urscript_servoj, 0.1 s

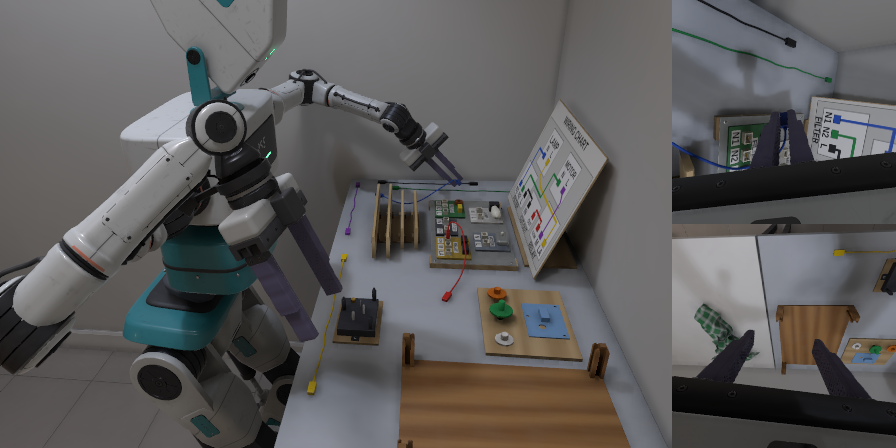R joints 104 93 -61 131 -80 105 -134, 343 -395 277, 43 -6 -90, 13 99 0, 89. L joints 73 85 -84 112 48 -55 -27, 532 486 81, 63 22 -74, 69 28 67, 12. Torso joints 309. Base. Camera 489 -945 699, -18 86 -47, 98 18 -5
servoj([1.8129, 1.6174, -1.0571, 2.2822, -1.3999, 1.8362, -2.3471]) # right
rq_move(78) # right
servoj([1.2823, 1.4805, -1.4641, 1.9528, 0.8452, -0.9588, -0.4712]) # left
rq_move(231) # left
set_torso([0.309])
set_base([0.000, 0.000, 0.0000])

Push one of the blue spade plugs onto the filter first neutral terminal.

servoj([1.2832, 1.5021, -1.4436, 1.9855, 0.9014, -0.9888, -0.3395]) # left
rq_move(255) # left
set_base([0.000, 0.000, 0.0001])
